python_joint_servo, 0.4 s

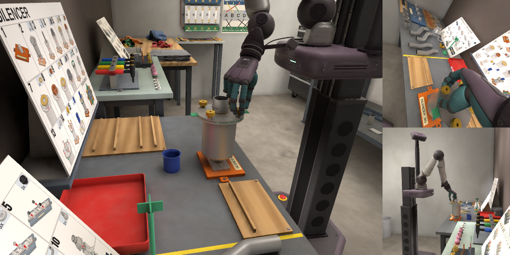R joints 24 48 55 137 -147 27 105, 352 210 203, 0 0 -100, 66 75 0, 32, tips 17 26 124, 25 71 126, 7 77 127, -10 40 65, -21 39 59. Torso joints 783. Base. Camera 602 893 469, -14 -89 -42, -99 14 2
arm.servo_j([0.420, 0.842, 0.955, 2.390, -2.557, 0.465, 1.832])
arm.gripper.move(0.032)
arm.move_thumb(0.017, 0.026, 0.124)
arm.move_index(0.025, 0.071, 0.126)
arm.move_middle(0.007, 0.077, 0.127)
arm.move_ring(-0.010, 0.040, 0.065)
arm.move_little(-0.021, 0.039, 0.059)
torso.move(0.783)
base.move(0.000, 0.000, 0.000)

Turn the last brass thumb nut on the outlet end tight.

arm.servo_j([0.310, 0.867, 0.958, 2.321, -2.436, 0.498, 1.784])
arm.gripper.move(0.027)
arm.move_thumb(0.015, 0.025, 0.124)
arm.move_index(0.023, 0.068, 0.125)
arm.move_middle(0.006, 0.068, 0.125)
base.move(0.000, 0.000, -0.001)
